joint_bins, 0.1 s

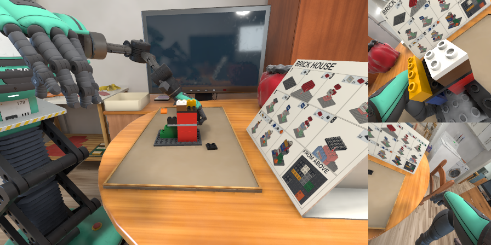R joints 99 50 -71 122 -117 93 -112, 499 -117 239, 0 0 -100, 100 -1 0, 96, tips 15 -12 123, 21 106 124, 4 107 126, -13 107 122, -28 104 102. L joints 88 72 -95 116 40 -67 83, 523 315 31, 0 1 -100, -91 -42 0, 11, tips 17 -28 106, 18 -64 106, 7 -44 65, -10 -42 58, -22 -41 52. Torso joints 190. Base. Camera 778 -288 287, -40 85 -34, 91 42 -3

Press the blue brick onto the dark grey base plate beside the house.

128 128 128 128 128 128 128 255 128 128 128 128 128 128 128 128 128 128 128 128 128 128 128 128 128 128 128 128 128 128 46 128 130 128 128 126 128 128 128 130 128 128 129 128 128 129 128 128 128 128
